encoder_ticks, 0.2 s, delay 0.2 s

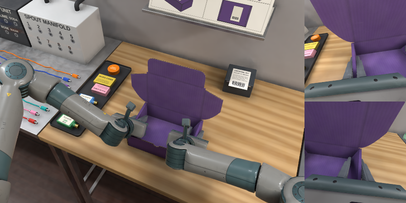R joints 97 31 -104 120 -145 80 -83, 702 -96 896, 81 3 -59, 4 -100 0, 34. L joints 109 28 -120 122 39 -75 111, 689 123 882, 79 4 -62, 4 -100 -1, 9. Torso joints 565. Base. Camera 58 -248 1785, 60 31 -74, 44 -90 -2
3150,2400,867,3419,395,2963,1109,34,3283,2368,683,3439,2491,1190,3313,9,565,0,0,2048

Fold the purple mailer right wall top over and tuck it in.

3153,2428,863,3429,381,2950,1099,17,3264,2362,669,3444,2435,1167,3340,0,564,0,0,2048
